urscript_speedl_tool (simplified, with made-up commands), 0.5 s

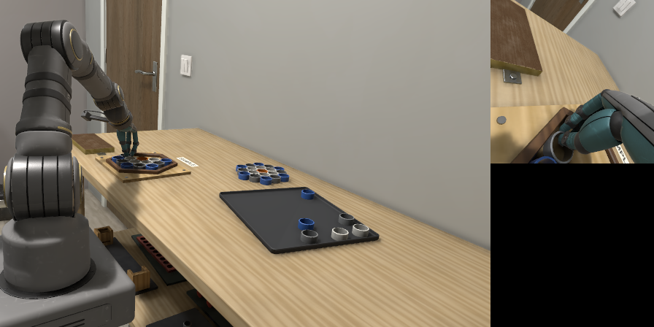R -319 347 1167, 2 100 6, 27 -6 96, 0, tips 12 34 105, 18 45 105, 3 45 105. Base. Camera 374, 3 28 96, 100 -10 0

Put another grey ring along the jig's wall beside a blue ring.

speedl(in_tool([-0.001, 0.000, -0.001, 0.00, 0.00, 0.00]), a=5)
rq_move(224)
set_thumb([-0.001, -0.012, 0.001])
set_index([0.000, 0.012, 0.001])
set_middle([0.000, 0.011, 0.000])
set_base([0.000, 0.000, 0.000])
